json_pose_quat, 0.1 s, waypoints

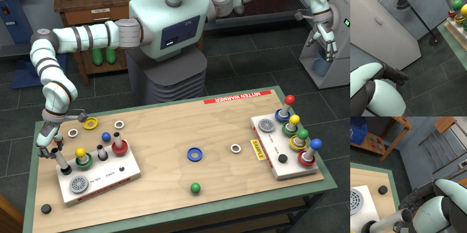R 421 -645 1028, 0 0 -100, 34 -94 0, 16, tips 13 24 104, 21 51 105, 6 54 105. L 553 358 1072, 0 0 -100, -100 0 0, 81, tips 13 10 103, 18 -89 104, 3 -90 105. Base. Camera 1020 -585 1806, -52 33 -79, 53 85 0
{"right": {"position": [0.421, -0.645, 1.028], "rotation": [0.000, -0.985, -0.171, -0.002], "gripper": 0.016, "thumb": [0.013, 0.024, 0.104], "index": [0.021, 0.051, 0.105], "middle": [0.006, 0.054, 0.105]}, "left": {"position": [0.553, 0.358, 1.072], "rotation": [0.000, 0.707, -0.707, -0.001], "gripper": 0.081, "thumb": [0.013, 0.010, 0.103], "index": [0.018, -0.089, 0.104], "middle": [0.003, -0.090, 0.105]}, "base": [0.000, 0.000, 0.000]}

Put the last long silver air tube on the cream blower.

{"right": {"position": [0.422, -0.645, 1.023], "rotation": [0.002, -0.985, -0.174, -0.001], "gripper": 0.001, "thumb": [0.014, 0.037, 0.100], "index": [0.019, 0.043, 0.103], "middle": [0.006, 0.048, 0.103]}, "left": {"position": [0.553, 0.359, 1.072], "rotation": [0.000, 0.707, -0.707, 0.000]}}
